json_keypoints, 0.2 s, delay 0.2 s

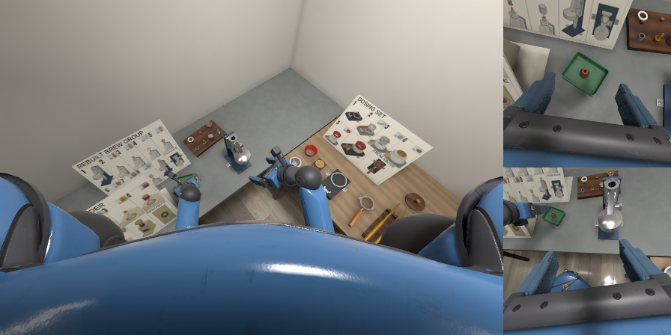R 380 -35 342, 43 56 -70, 78 -63 -3, 94. L 392 321 155, 50 41 -76, 64 -77 0, 93. Base. Camera 90 0 988, 42 0 -91, 1 -100 0
{"right": {"points": [327.8, -102.5, 426.4, 335.6, 1.1, 343.5, 424.1, -70.6, 340.6]}, "left": {"points": [332.2, 271.6, 246.1, 428.2, 277.2, 154.7, 356.3, 364.5, 154.5]}, "base": [0.0, 0.0, 0.000]}

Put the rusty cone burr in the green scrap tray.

{"right": {"points": [328.0, -102.3, 426.4, 335.8, 1.3, 343.5, 424.4, -70.5, 340.6]}, "left": {"points": [313.7, 256.5, 266.1, 409.9, 262.0, 174.8, 337.7, 349.6, 174.5]}, "base": [0.0, 0.1, 0.000]}
